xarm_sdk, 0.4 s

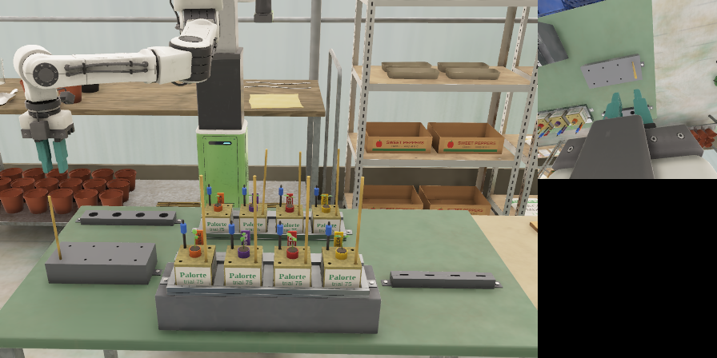R 864 -250 294, -1 0 -100, 1 -100 0, 24. Base. Camera 1903 263 738, -91 -3 -41, -4 100 0
arm.set_servo_cartesian([864.0, -249.7, 293.8, -179.7, 0.4, 0.5])
arm.set_gripper_position(217)
base.move(0.0, 0.0, 0.0)

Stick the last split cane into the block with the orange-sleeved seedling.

arm.set_servo_cartesian([875.7, -273.2, 223.1, -179.9, 0.0, 0.5])
base.move(0.0, -0.2, 0.0)
